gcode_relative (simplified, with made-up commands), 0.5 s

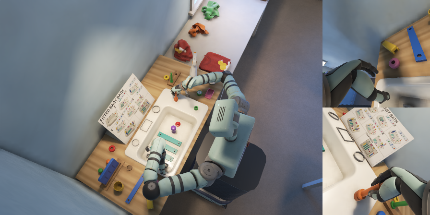R 509 -240 177, 1 -1 -100, 97 26 1, 9, tips 13 29 104, 18 51 105, 3 50 105. L 341 280 175, -1 -1 -100, 63 -78 0, 53, tips 13 -6 104, 18 -72 105, 4 -73 105. Base. Camera 93 508 1597, 29 -37 -88, -87 -48 -8

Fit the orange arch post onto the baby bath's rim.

T1 G91 G1 X-0.8 Y0.1 Z-22.8 A0.0 B0.0 C0.0 S0.0
T2 G91 G1 X-0.3 Y0.3 Z0.0
